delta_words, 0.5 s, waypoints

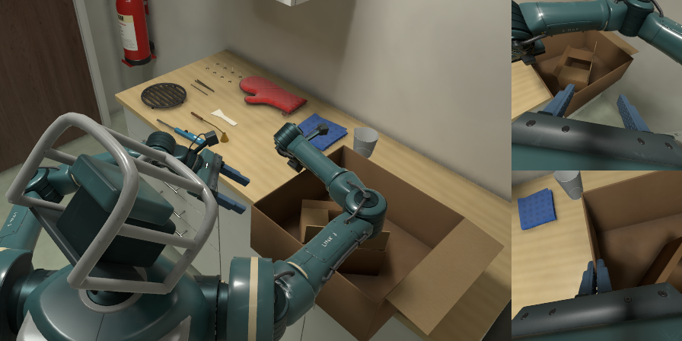R 186 883 1008, 42 82 39, 68 0 -73, 4. L -14 740 752, 83 55 -6, -9 2 -100, 77. Camera 1038, 2 66 75, 100 -2 0

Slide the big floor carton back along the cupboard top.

R right 48 near 35 cw 1 close 4 L right 0
